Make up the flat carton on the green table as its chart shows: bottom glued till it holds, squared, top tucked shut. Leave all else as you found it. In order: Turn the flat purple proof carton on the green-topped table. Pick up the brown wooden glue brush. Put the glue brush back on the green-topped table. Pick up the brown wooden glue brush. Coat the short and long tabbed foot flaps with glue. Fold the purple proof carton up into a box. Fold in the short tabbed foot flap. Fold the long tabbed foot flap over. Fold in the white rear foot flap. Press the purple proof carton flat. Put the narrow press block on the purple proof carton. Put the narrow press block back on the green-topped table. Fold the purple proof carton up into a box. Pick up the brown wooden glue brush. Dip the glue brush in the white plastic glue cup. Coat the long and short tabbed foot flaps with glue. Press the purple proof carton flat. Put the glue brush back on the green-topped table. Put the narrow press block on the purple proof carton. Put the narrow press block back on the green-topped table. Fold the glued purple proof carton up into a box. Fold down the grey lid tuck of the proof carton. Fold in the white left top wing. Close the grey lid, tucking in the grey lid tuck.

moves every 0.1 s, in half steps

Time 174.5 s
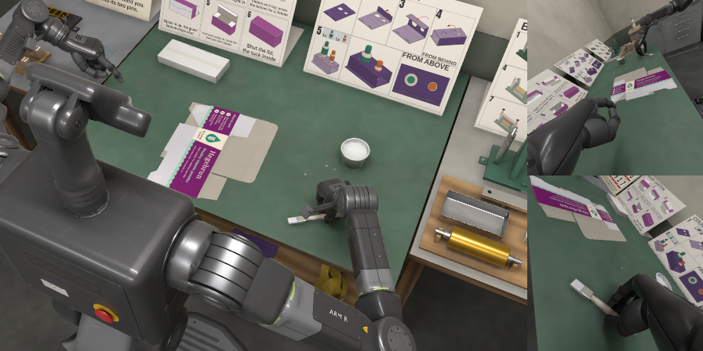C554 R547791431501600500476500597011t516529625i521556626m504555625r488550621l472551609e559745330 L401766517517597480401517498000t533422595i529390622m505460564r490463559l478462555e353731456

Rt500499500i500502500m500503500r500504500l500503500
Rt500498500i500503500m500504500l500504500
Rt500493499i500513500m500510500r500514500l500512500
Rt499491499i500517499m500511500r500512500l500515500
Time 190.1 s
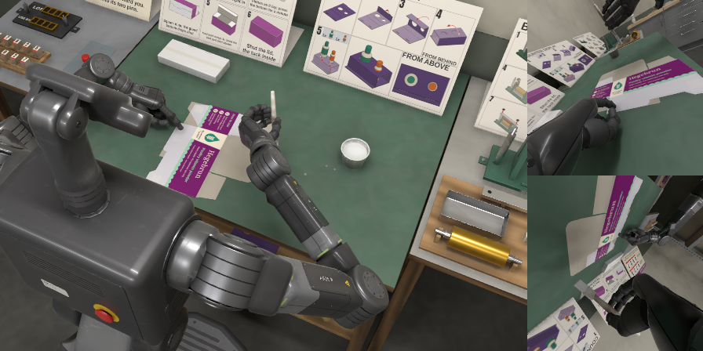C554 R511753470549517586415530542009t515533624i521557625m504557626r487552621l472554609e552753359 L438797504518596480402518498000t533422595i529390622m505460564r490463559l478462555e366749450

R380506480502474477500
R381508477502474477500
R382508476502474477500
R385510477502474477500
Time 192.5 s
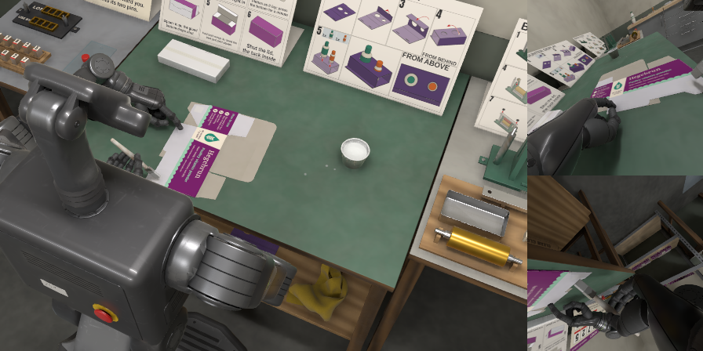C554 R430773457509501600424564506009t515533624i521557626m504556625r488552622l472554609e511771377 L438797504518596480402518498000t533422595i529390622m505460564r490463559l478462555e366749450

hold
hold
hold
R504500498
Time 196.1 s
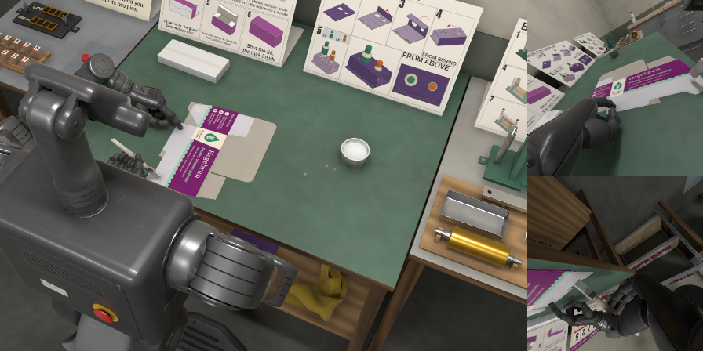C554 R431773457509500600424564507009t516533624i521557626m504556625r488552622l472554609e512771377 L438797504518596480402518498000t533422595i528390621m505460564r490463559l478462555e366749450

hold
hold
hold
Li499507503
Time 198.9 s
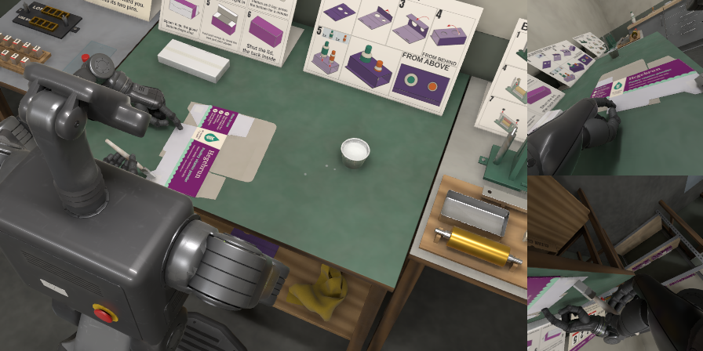C554 R426776458509500600424565507009t515533624i521557626m504556625r487553622l472554609e508771378 L438797504518596480402518498000t533422595i529390621m505460564r490463559l478462555e366749450

Rt500514495i499491496m501497498r500499500
hold
hold
hold
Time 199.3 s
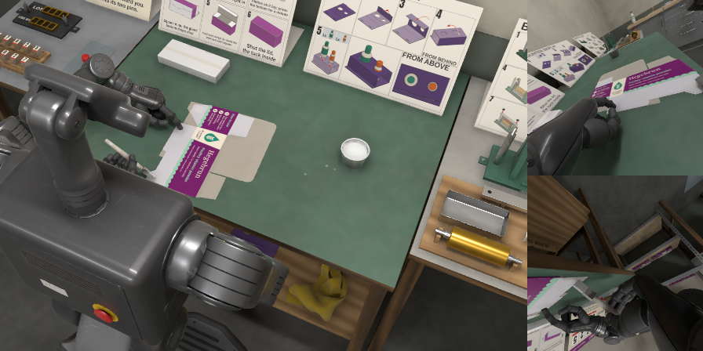C554 R426776458509500600424564507009t515533624i521557625m505556625r487553622l472554609e508771378 L438797504518596480402518498000t533422595i529390621m505460564r490463559l478462555e366749450

Rt501514496m500498499r500497499
R502494499
R500488500
R500484500
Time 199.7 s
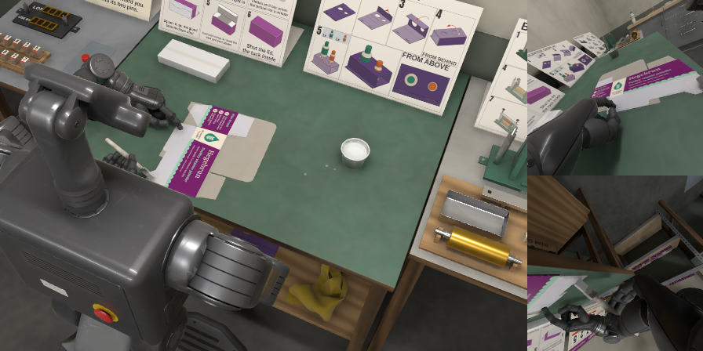C554 R426775458509500600424564507009t515533624i521557625m505556625r487552622l472554609e508771378 L438797504518596480402518498000t533422595i529390621m505460564r490463559l478462555e366749450

R502484499r501499500 Li499506503
R519490493
R534494488
R532498489 Li499506502
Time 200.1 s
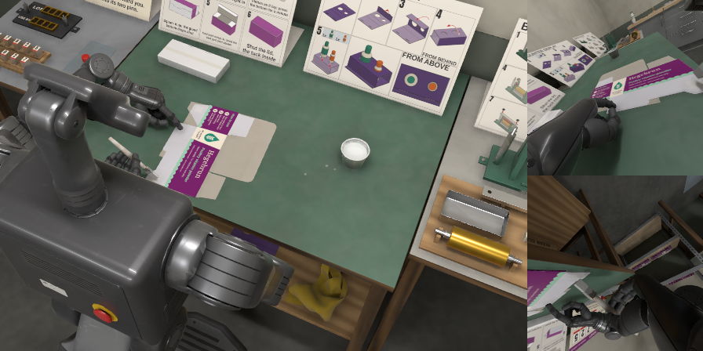C554 R430774457509500600424564507009t515533624i521557625m505556625r488553623l472554609e510771378 L438797504518596480402518498000t533422595i529390622m505460564r490463559l478462555e366749450

hold
hold
hold
hold
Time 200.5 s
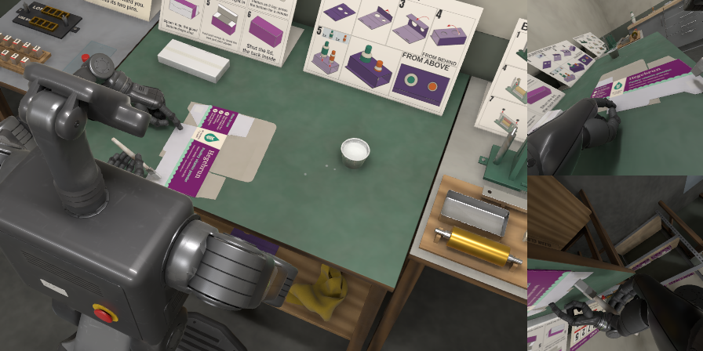C554 R431774457509500600424564507009t515533624i521557625m505556625r488553623l472554609e512771377 L438797504518596480402518498000t533422595i529390622m505460564r490463559l478462555e366749450

R502498499
Li498505501
hold
R502502499
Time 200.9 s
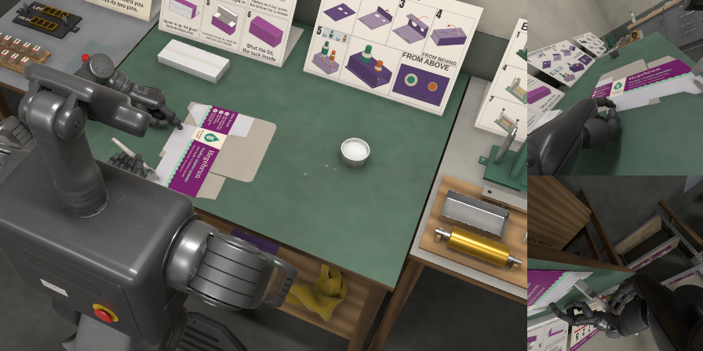C554 R431773457509500600424564507009t515533624i521557625m505556625r488553623l472554609e512771377 L438797504518596480402518498000t533422595i529390621m505460564r490463559l478462555e366749450

R502506499 Li499506502
R502510499
R502510499t502514496r500498498
R500508500
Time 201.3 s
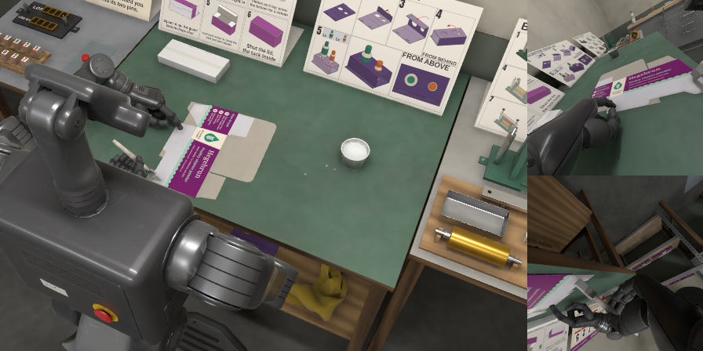C554 R431775457509500600424564507009t516533624i521557625m505556625r488552622l472554609e512771376 L438797504518596480402518498000t533422595i529390621m505460564r490463559l478462555e366749450

R498504501
R496502502
R496500500
R494500501
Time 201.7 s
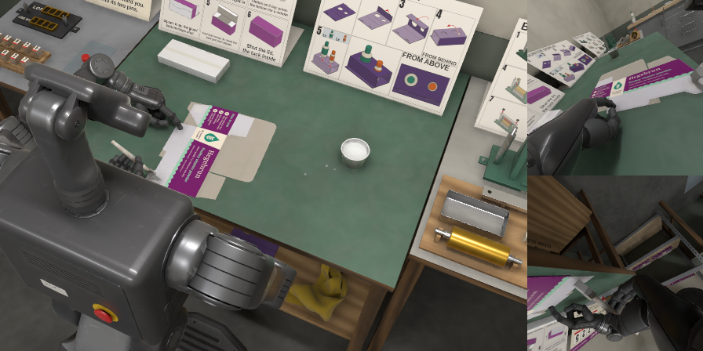C554 R430776457509500600424564507009t515533624i521557625m505556625r487552621l472554609e511771376 L438797504518596480402518498000t533422595i529390621m505460564r490463559l478462555e366749450

Li498506503
R496498502
R496498502
R495498503
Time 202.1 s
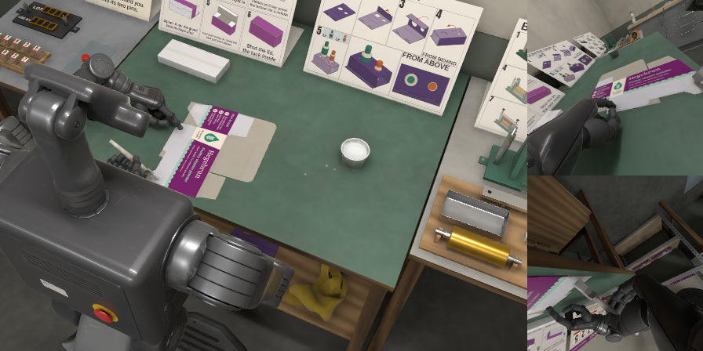C554 R429776458509500600424565507009t515533624i521557625m505556625r487552621l472554609e510771377 L438796504518596480402518498000t533422595i529390622m505460564r490463559l478462555e366749450

R496500502
R496500502
R496500502 Li499506502
R494498501
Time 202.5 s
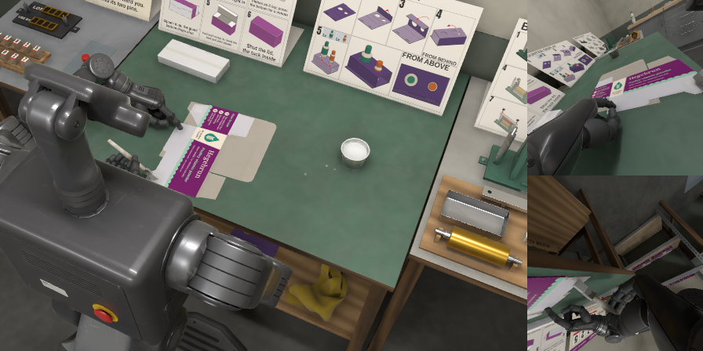C554 R428776458509500600424565507009t515533624i521557625m505556625r487552621l472554609e509771377 L438796504518596480402518498000t533422595i529390622m505460564r490463559l478462555e366749450

R494498501
R494498501 Li499505501
R496500502
hold
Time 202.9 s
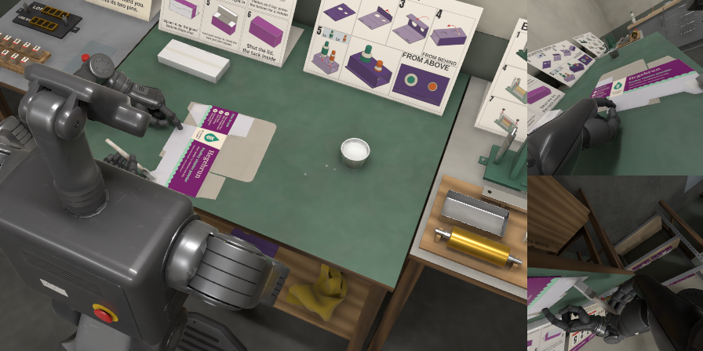C554 R426776458509500600424564507009t515533624i521557625m505556625r487552621l472554609e508771378 L438797504518596480402518498000t533422595i529390621m505460564r490463559l478462555e366749450

hold
R500498500i499491497r500499500 Li499506502
hold
hold
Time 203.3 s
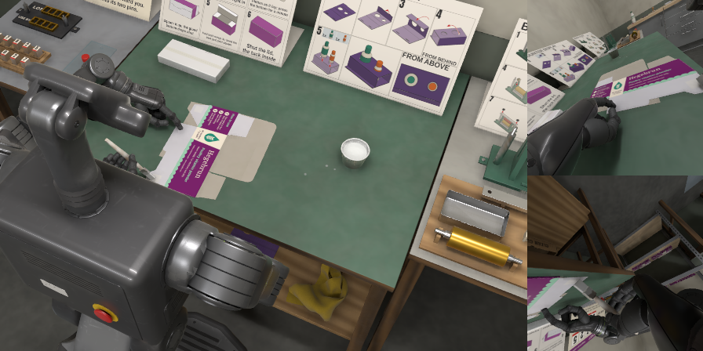C554 R426776458509500600424564507009t515533624i520557625m505556625r487552622l472554609e507771378 L438797504518596480402518498000t533422595i529390621m505460564r490463559l478462555e366749450

hold
R502494499
R502488499
R500484500
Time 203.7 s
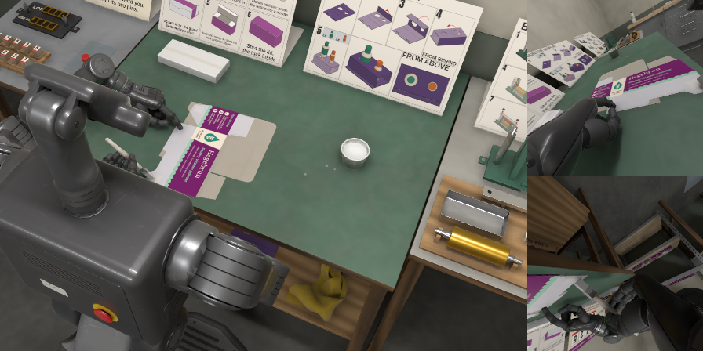C554 R426775458509500600424564507009t515533624i520557625m505556625r487552621l472554609e507771378 L438797504518596480402518498000t533422595i529390621m505460564r490463559l478462555e366749450

R502484499
R519490493
R534494488
R532498489
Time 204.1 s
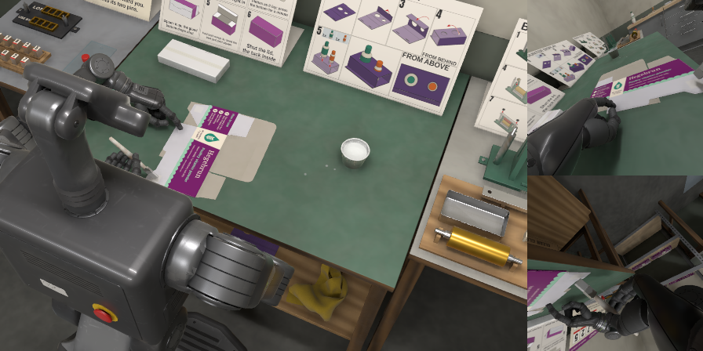C554 R430774457509500600424564507009t515533624i520557625m505556625r487552621l472554609e510771378 L438797504518596480402518498000t533422595i529390621m505460564r490463559l478462555e366749450

Li498507503
hold
hold
hold
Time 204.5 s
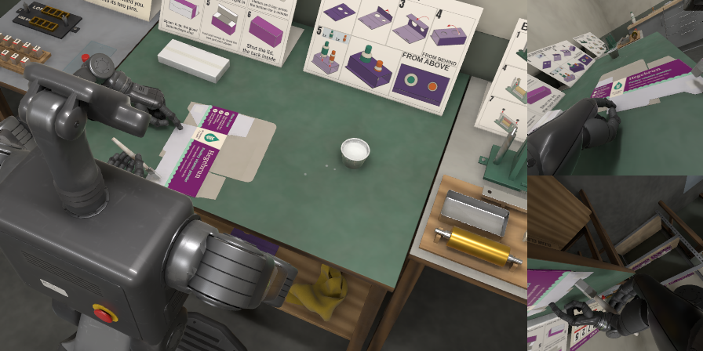C554 R431773457509500600424564507009t515533624i520557625m505556625r487552621l472554609e512771377 L438797504518596480402518498000t533422595i529390622m505460564r490463559l478462555e366749450

hold
Li498506502
R502500499
hold
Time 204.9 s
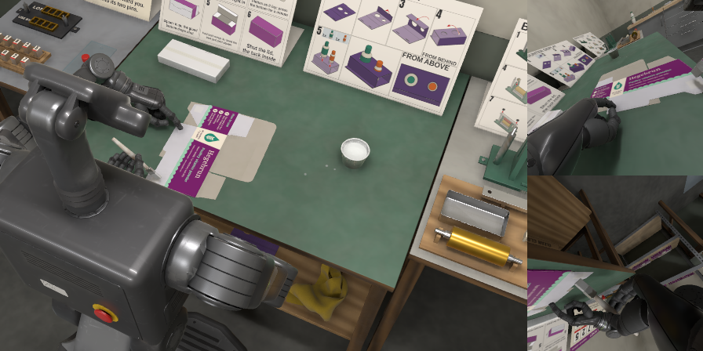C554 R431774457509500600424564507009t515533624i520557625m505556625r487552621l472554609e512771377 L438796504518596480402518498000t533422595i528390622m505460564r490463559l478462555e366749450

hold
Rt500514495
R502500499
R502504499
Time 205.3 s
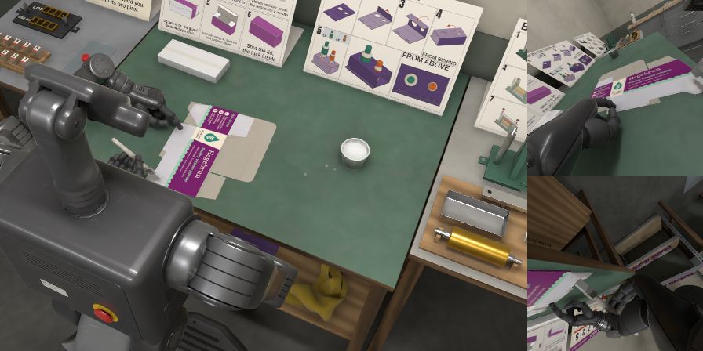C554 R431774457509500600424564507008t515534624i520557625m505556625r487552621l472554609e512771377 L438797504518596480402518498000t533422595i528390622m505460564r490463559l478462555e366749450

R502508499 Li499506501
R502510499
R502510499
R500506500 Li499507502
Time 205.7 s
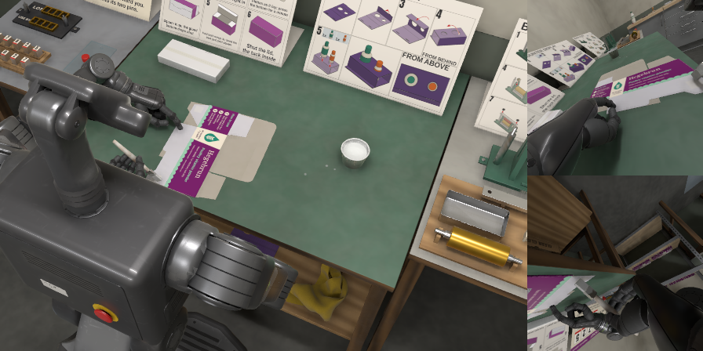C554 R431776457509500600424564507009t515534624i520557625m505557625r487552621l472554609e512771376 L438797504518596480402518498000t533422595i529390621m505460564r490463559l478462555e366749450

R496502502
R496500502 Li499508503
R494500501
hold
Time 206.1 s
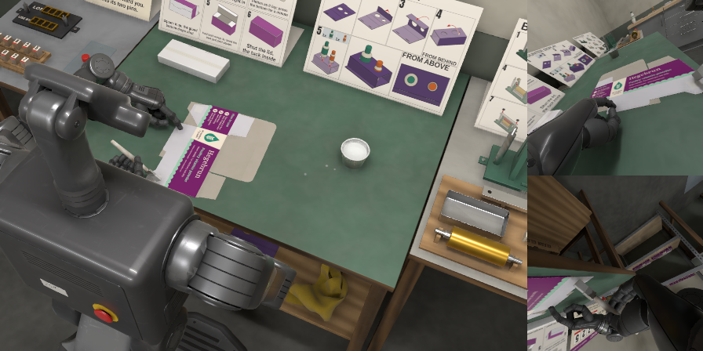C554 R430776457509500600424564507009t515534624i520557625m505557625r487553622l472554609e511771376 L438797504518596480402518498000t533422595i529391621m505460564r490463559l478462555e366749450

R494498501 Li499507503
R496498502 Li499506502
R495500503
R496500502 Li498506502
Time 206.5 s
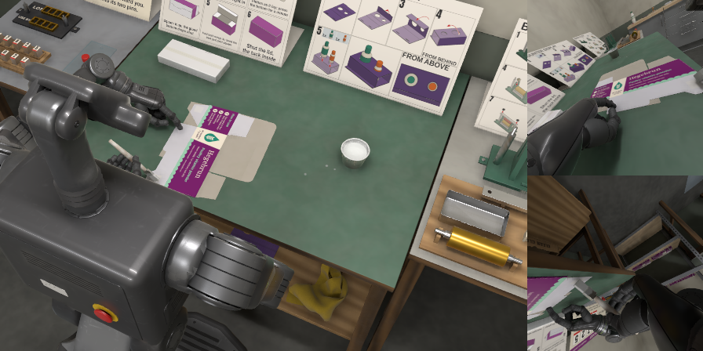C554 R429776458509500600424565507009t514534624i520557625m505557625r487553622l472554609e510771377 L438797504518596480402518497000t533422595i529390621m505460564r490463559l478462555e366749450

R496498502
R496498500t502514496
R496498502
R495500503
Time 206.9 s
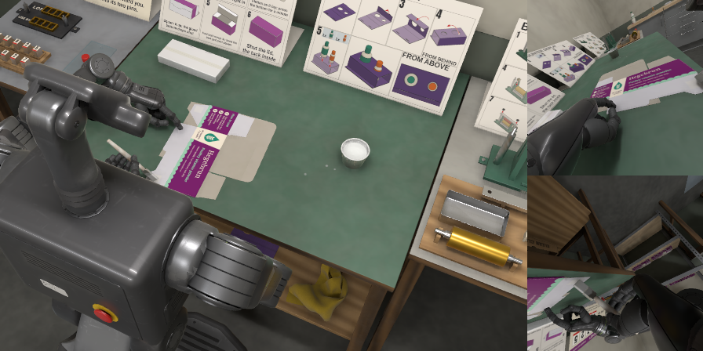C554 R428776458509500600424564507009t515533624i520557625m505557625r487553622l472554609e509771377 L438797504518596480402518498000t533422595i529390621m505460564r490463559l478462555e366749450

R495498503
R496498502
R496498500
R498500501
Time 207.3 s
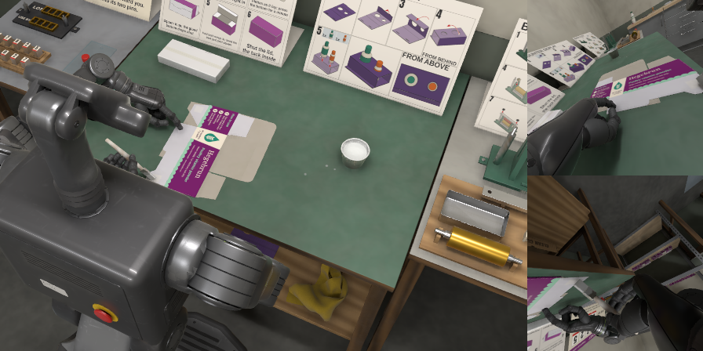C554 R426776458509500600424564507009t515533624i520557625m505557625r487553622l472554609e508771377 L438797504518596480402518498000t533422595i529390621m505460564r490463559l478462555e366749450

hold
hold
hold
R502498499
